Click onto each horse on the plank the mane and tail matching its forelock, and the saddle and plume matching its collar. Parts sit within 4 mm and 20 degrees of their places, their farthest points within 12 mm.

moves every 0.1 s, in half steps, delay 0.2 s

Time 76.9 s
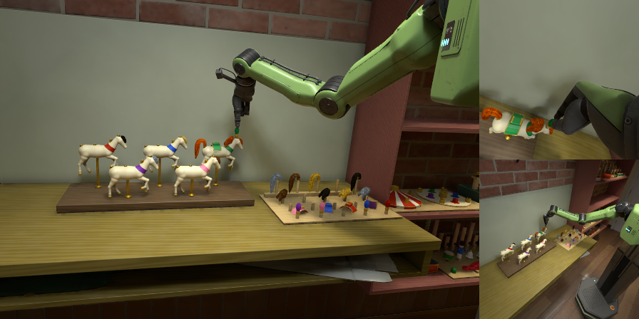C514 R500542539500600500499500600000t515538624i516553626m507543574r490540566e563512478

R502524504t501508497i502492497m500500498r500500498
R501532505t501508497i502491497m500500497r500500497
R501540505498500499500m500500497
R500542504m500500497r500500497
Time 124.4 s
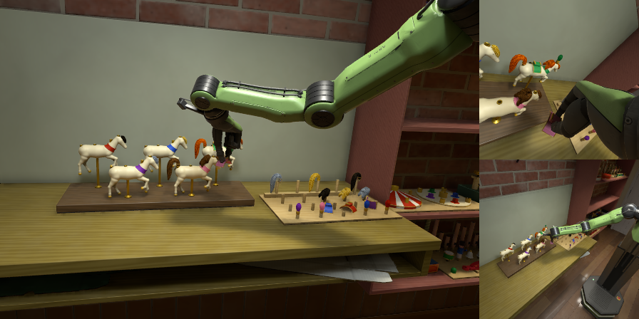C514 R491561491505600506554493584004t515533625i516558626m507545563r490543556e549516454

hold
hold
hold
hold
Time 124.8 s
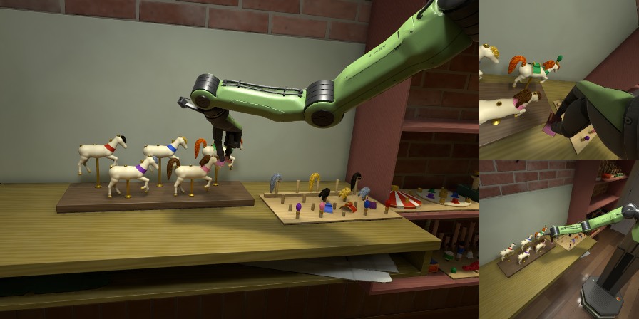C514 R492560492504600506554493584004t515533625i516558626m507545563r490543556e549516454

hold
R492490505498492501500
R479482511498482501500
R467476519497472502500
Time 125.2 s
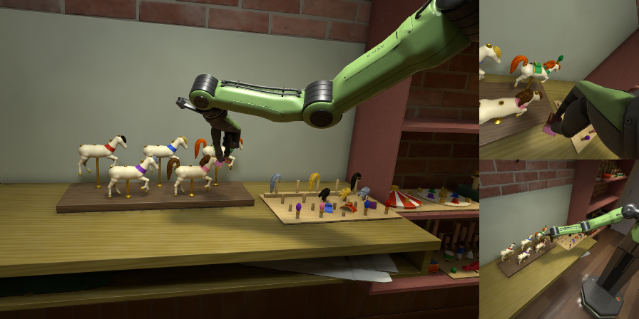C514 R492560492505600506554493584004t515533625i516558626m507545563r490543556e549516454

R462474522497466502500
R459476525498462501500
R457482526498462501500
R456490524498460501500
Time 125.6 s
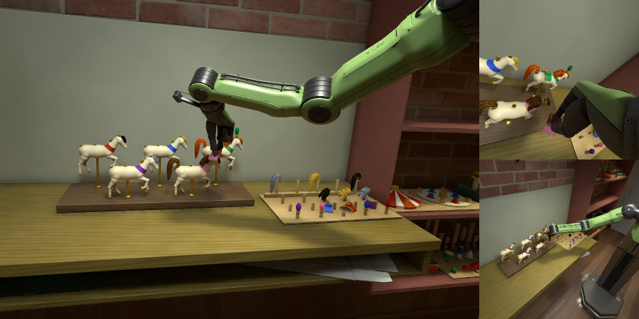C514 R486556495503600504538495592004t515533625i516558626m507545563r490543556e548513455

R455494522500460500500
R455500522500460500500
R456506524501462502500
R459520522504464502500
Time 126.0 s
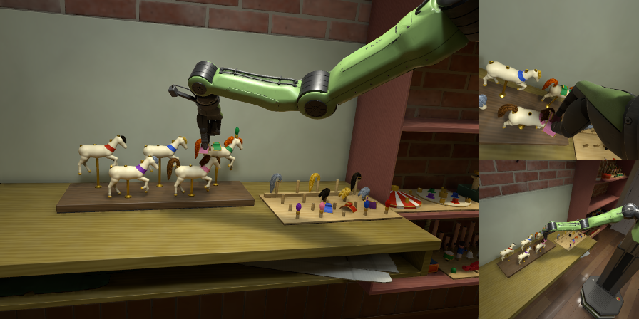C514 R477554500502600504510496599004t515533625i516558626m507545563r490543556e546510456

R464534519502466503500
R476542511501476502500
R489544505499488503500
R497536499499494503500
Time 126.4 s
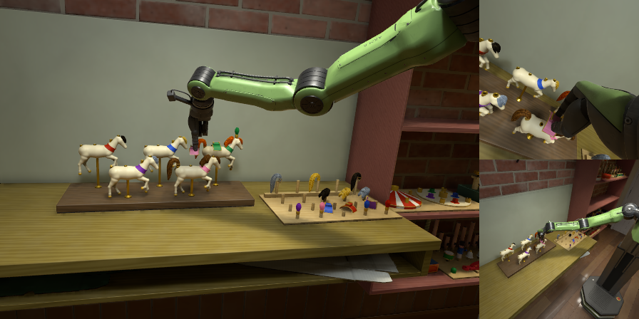C514 R468557505501600505484495599004t515533625i516558626m507545563r490543556e543509455

R500524500
R501516502
R500514500498500501500
R499514498498498501500
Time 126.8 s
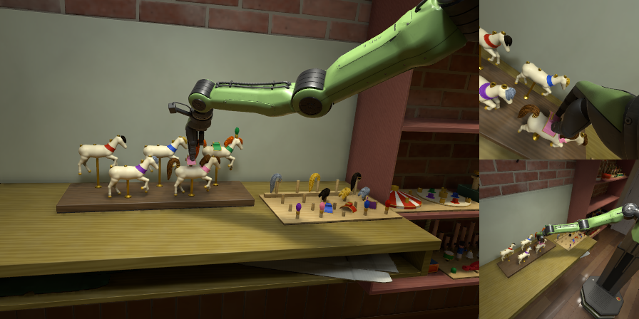C514 R467565506499600505478495597004t515533625i516558626m507545563r490543556e543510453

R499514498
R502512499
R502514499500498500500
hold
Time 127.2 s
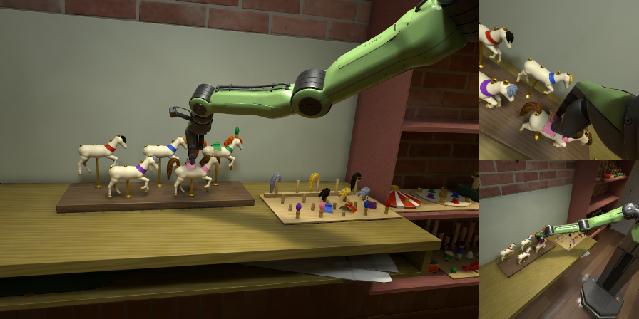C514 R466568506498600504477496597004t515533625i516559626m507545563r490543556e542510452

hold
hold
R500512500500498500500t503516495i503485495
R501524502501494502500t503519494i503482494
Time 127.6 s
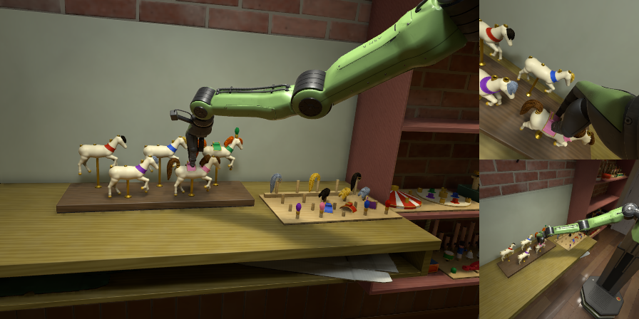C514 R467569506498600504476496597004t515533625i516559626m507545563r490543556e542510452

R502534503
R502542506498496501500t503517494i503483494
R503546508t501511497i502488496m500500501r500500501
R504546507498498497500t501509498i501491497m500499503r500499502
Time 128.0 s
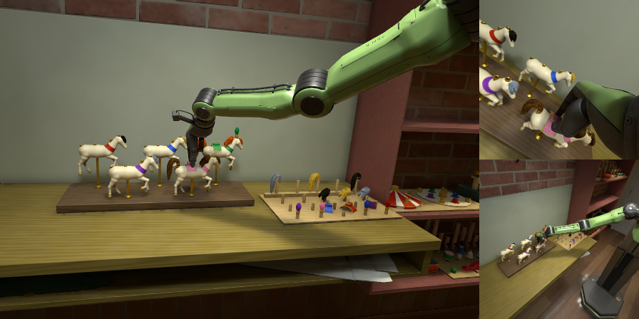C514 R467570506496600505473495596004t515533625i516559626m507545563r490543556e542510452

Rm500499504r500499503
hold
R506540506m499500503r500499503
R506522501502502496500
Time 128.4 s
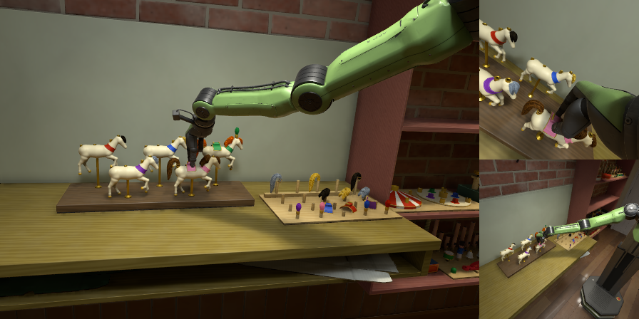C514 R466570506496600503473496596005t513532624i516559626m507544565r490542558e540508451

R506502498502504496500
R506498498502504496500
hold
Rt502511497i502490497
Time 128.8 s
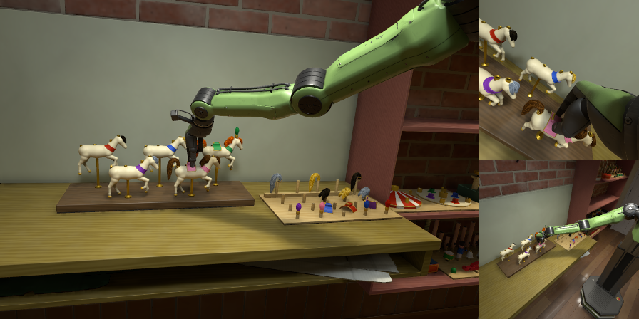C514 R466570506498600504474496597004t513532625i516559626m506544568r490541560e542510452

Rt501511497i502488496m500500499r500500499
Rt501508498i502490497
Rt500503499i500496499m500500499r500501500
Rt500499500i500501500m500500501r500500501
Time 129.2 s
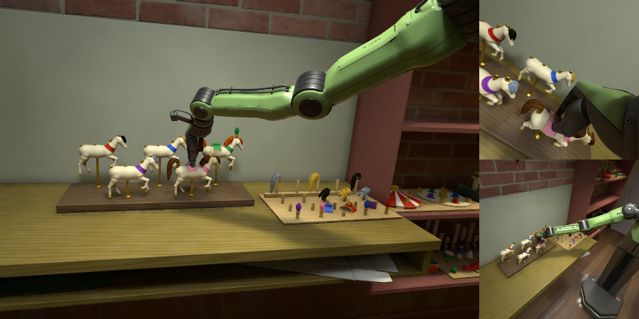C514 R467569506499600505475495597003t514534625i516560626m506544568r490541560e543511452

Rt500498500i499502500m500500501
Rt500496500i499503500
Rt500495500i499504500
Rt500489500i499512499m500500502r500499502
Rt501489500i500513499m500499504r500499504
Ri500509499
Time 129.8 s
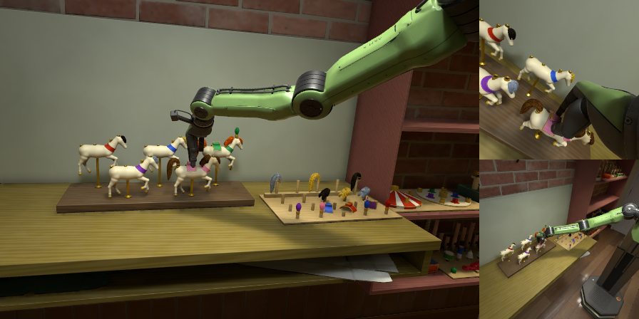C514 R467569506499600505475495597008t514530625i515562626m506544568r490541561e543511452

Rm500500503r500500503
Rm500500502
hold
R499496498m500500501
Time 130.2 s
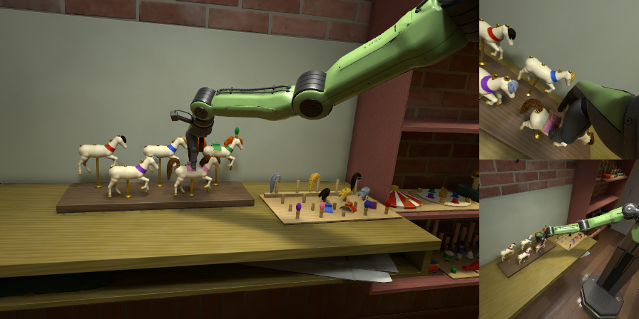C514 R467569506499600505475495597025t515519625i515575625m506543572r490540564e543511452

R499478498502502499500
R501458497503502498500
R509444492507504496500
R520442480508506495500
R535458465510506493500
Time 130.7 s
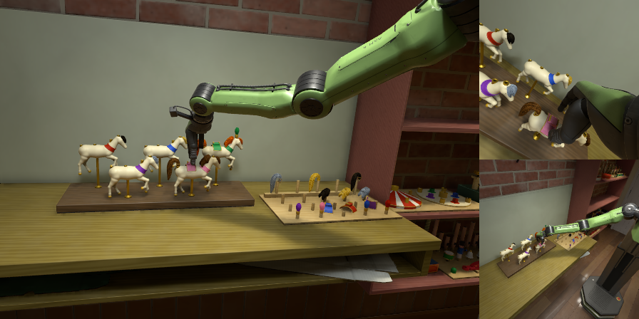C514 R467565506499600506476494597026t515518625i515575625m506543574r490540566e543510453

R547478455510504493500
R543490460508504495500
R534494471505502497500
R516498485503502498500
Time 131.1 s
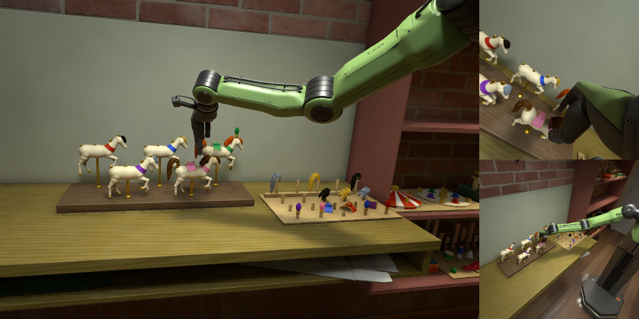C514 R473556500504599513479488597026t515518625i515575625m506543574r490540566e551514457

R506500494
hold
hold
B496500497
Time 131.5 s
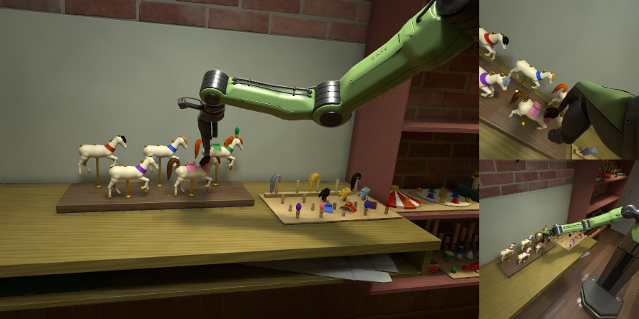C514 R478555496505599516480486597026t515518625i515575625m506543574r490540566e555516459

B485500490
B469501481
B455501472
B446502467
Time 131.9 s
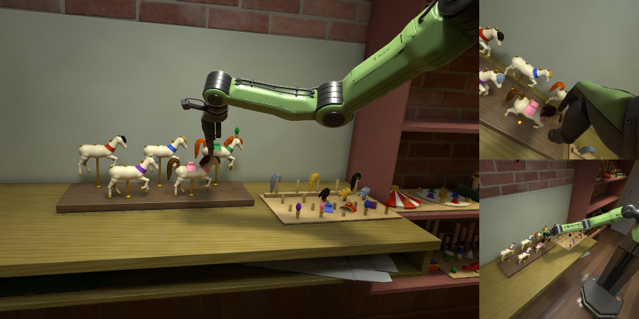C514 R481556497506599516481486597026t515518625i515575625m506543574r490540566e558516460

R508496501 B444502466
B448501469
B458501476
R492502496 B472500483
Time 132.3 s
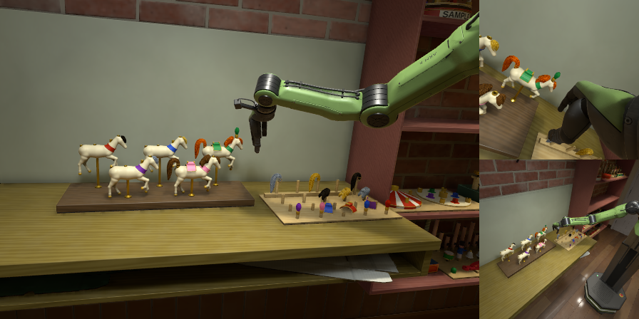C514 R520555516507599515491486599026t515518625i515575625m506543574r490540566e588516470

B489500492
hold
hold
hold
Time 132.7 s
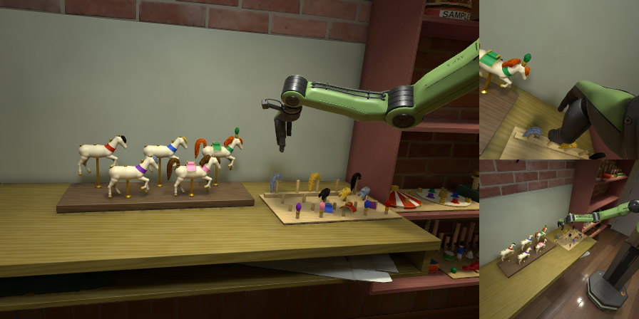C514 R536555522507599514495486599026t515518625i515575625m506543574r490540566e606516474

R504498499500500500500
hold
hold
hold
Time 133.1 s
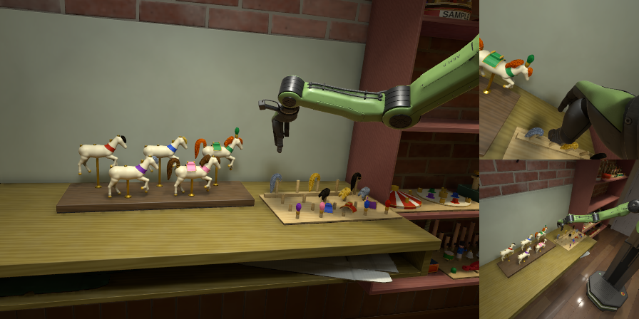C514 R534556522508599514495486599026t515518625i515575625m506543574r490540566e605516474

hold
hold
R503500497
R514510485501498499500
